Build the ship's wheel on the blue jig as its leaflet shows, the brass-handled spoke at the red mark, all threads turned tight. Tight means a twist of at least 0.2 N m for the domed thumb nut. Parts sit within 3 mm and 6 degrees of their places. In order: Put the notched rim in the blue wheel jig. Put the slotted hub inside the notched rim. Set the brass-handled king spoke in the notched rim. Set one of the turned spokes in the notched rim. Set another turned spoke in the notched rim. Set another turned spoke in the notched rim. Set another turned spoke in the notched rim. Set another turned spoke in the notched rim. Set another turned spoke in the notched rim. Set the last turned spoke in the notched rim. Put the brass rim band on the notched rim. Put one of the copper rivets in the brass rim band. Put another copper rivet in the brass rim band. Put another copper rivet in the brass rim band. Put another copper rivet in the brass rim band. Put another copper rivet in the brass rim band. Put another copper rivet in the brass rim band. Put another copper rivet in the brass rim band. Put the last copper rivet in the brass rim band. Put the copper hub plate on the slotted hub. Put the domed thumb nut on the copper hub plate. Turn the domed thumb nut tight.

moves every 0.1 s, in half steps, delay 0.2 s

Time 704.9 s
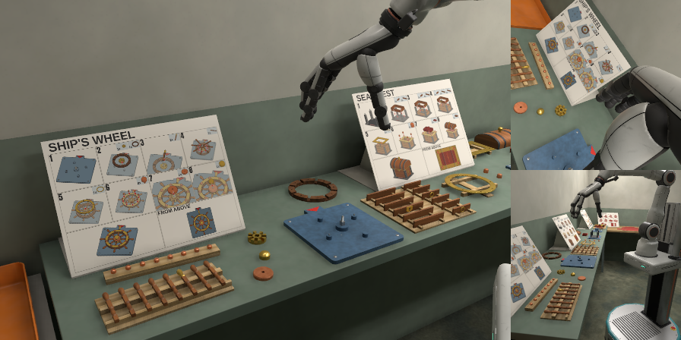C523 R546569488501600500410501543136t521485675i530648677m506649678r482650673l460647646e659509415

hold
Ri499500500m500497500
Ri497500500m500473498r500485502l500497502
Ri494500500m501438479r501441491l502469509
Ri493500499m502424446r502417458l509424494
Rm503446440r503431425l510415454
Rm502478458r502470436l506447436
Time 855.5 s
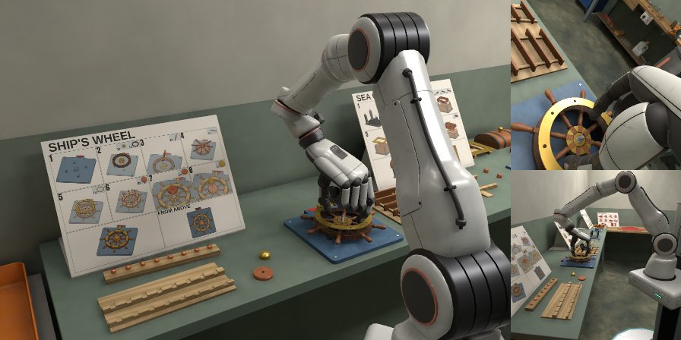C523 R554635506502600499583498445047t536515677i529603677m509562605r486557593l469556584e550525432

R501504497
R501502497
R499502498
R499502498
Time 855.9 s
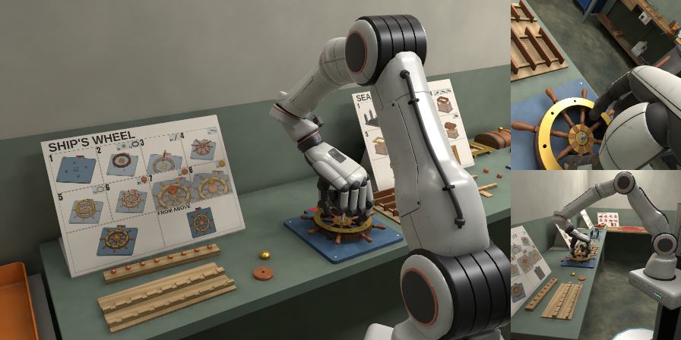C523 R554638506504600499583496444047t536515677i529603677m509562605r486557593l469556584e549526433

R501502497
R501498497
hold
hold
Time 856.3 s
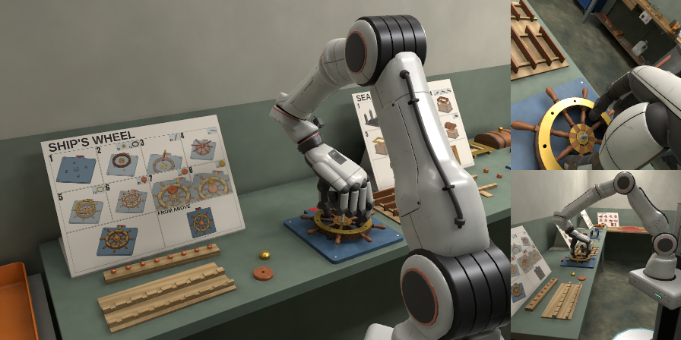C523 R554638506504600499583497444047t536515677i529603677m509562605r486557593l469556584e549526434

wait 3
Rt495498500i501498501
Rt490500499i501494501
Ri501494501
Rt496501498
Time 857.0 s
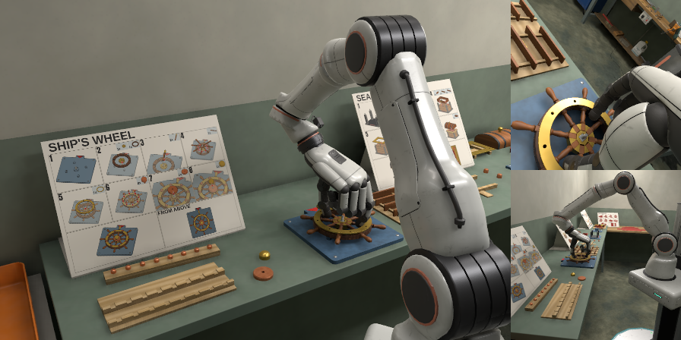C523 R554638506504600499583497444047t535515677i529603678m509562605r486557593l469556584e549526434

Rt503501499i500501500
Rt504501500
Rt504501501i500503499
Rt501500501
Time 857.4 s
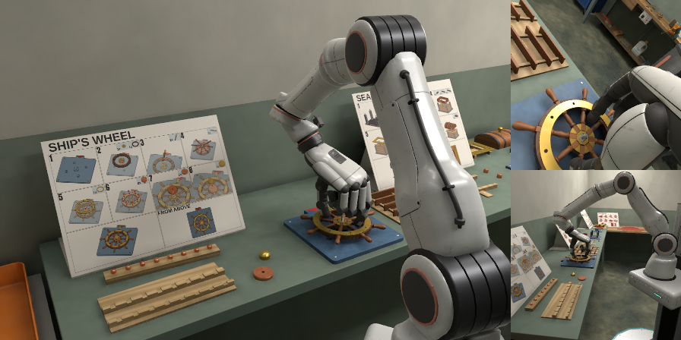C523 R554638506504600499583497444044t528515675i530598679m509562605r486557593l469556584e549526434

Rt499500501
hold
Rt499500500
hold
R499496498
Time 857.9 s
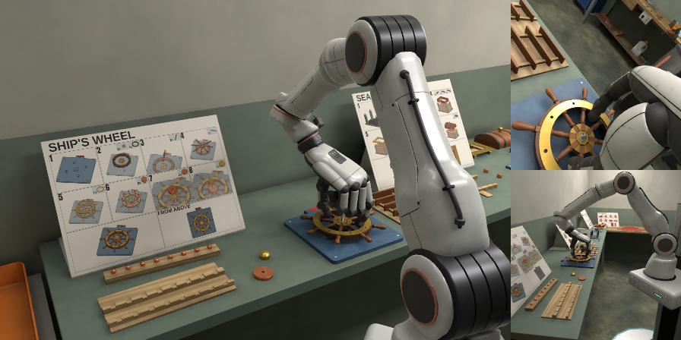C523 R554638506504600499583497444045t531515677i530601678m509562605r486557593l469556584e549526434

R499480498
R501464497
R502472499
R502490499
hold
